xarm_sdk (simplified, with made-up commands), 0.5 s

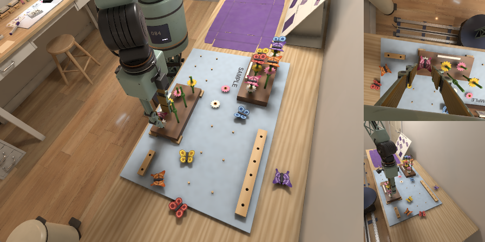R 789 127 957, 0 0 -100, -94 34 0, 52. Base. Camera 1179 317 1531, -53 -17 -83, -7 99 -15
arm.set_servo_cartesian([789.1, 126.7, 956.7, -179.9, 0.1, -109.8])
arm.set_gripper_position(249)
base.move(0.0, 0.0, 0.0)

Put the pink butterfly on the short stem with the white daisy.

arm.set_servo_cartesian([789.2, 126.8, 954.8, -179.9, 0.1, -109.8])
arm.set_gripper_position(327)
base.move(0.0, 0.1, 0.0)
